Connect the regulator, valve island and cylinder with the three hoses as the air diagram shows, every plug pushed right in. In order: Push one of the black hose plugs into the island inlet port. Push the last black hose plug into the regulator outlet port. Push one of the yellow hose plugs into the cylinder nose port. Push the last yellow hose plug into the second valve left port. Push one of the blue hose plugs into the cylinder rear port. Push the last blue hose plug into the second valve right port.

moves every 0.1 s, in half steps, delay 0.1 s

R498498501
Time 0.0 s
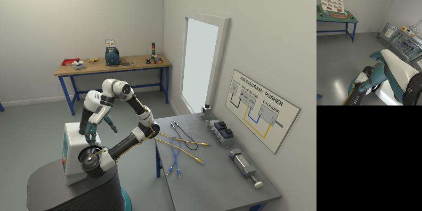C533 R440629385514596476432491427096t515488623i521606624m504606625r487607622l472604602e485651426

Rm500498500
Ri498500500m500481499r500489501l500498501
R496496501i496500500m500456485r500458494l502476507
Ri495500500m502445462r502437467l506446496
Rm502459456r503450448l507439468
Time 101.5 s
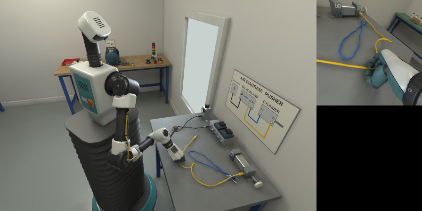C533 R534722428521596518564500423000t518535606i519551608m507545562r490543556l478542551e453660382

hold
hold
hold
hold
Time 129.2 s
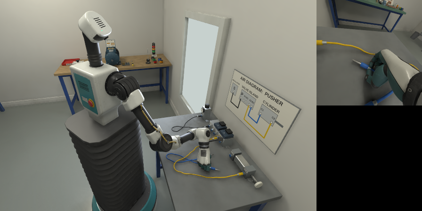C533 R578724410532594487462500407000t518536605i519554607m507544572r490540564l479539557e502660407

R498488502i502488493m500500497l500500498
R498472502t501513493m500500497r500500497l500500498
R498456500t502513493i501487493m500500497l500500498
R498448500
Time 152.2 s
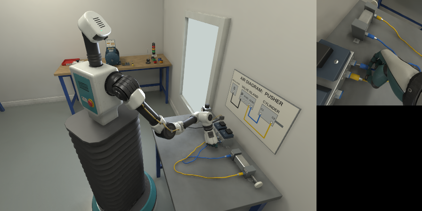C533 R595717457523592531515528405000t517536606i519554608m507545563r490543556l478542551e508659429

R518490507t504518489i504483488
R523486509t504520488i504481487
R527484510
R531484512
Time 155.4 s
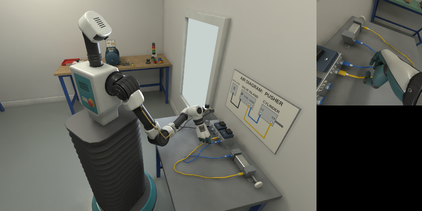C533 R580703454534592518515514402011t517528607i517565608m506543574r490540566l478540559e498664421

R441472488487504489500
R459480491492504493500
R478488497496502496500
R490494499
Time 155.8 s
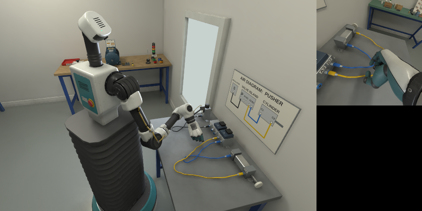C533 R570698451541591511513506401011t518529607i517565608m506543574r490540566l478539560e489668419

hold
hold
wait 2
R500498502
R500498504
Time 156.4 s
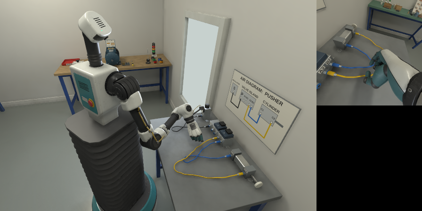C533 R569698451541591510513505401011t518529607i517565608m506543574r490540566l478539560e488669419

hold
hold
hold
hold
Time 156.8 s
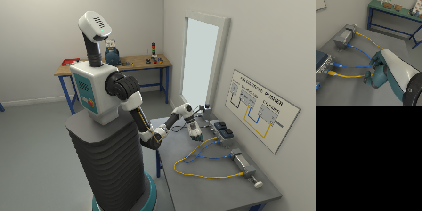C533 R569698451541591510513506401011t518529607i517565608m506543574r490540566l478539560e488669419

hold
hold
hold
hold
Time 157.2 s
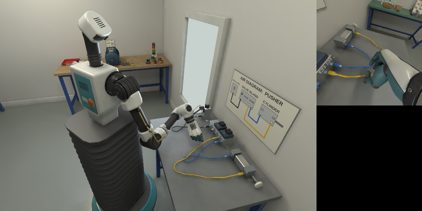C533 R569698451541591510513506401011t518529607i517565608m506543574r490540566l478539560e488669419

hold
hold
hold
hold
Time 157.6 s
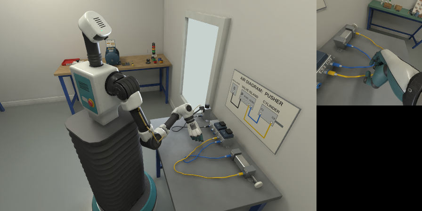C533 R569698451541591510513506401011t518529607i517565608m506543574r490540566l478539560e488669419

done
